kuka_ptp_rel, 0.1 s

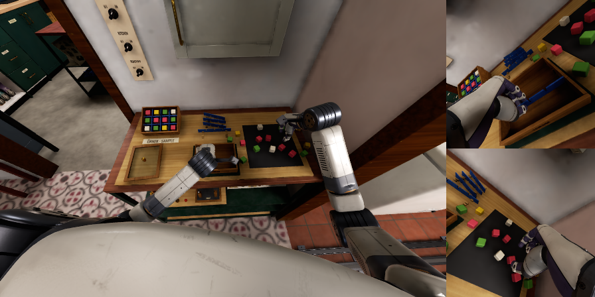R joints 32 19 -23 106 23 -90 15, 588 -155 154, 0 0 -100, 97 24 0, 21, tips 15 21 124, 16 72 125, 6 44 75, -10 40 66, -21 39 59. L joints 6 19 -35 122 -14 -90 51, 460 140 51, 8 3 -100, -97 -24 -9, 0, tips 15 -39 124, 24 -53 125, 6 -53 125, -10 -43 56, -22 -42 51. Torso joints 782. Base. Camera 121 14 643, 57 11 -81, 20 -98 0

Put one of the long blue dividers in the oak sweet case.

R: GRIP(21.0)
L: PTP_REL {A1 0.08, A2 -0.06, A3 0.35, A4 -0.23, A5 0.80, A6 -0.21, A7 -0.25}
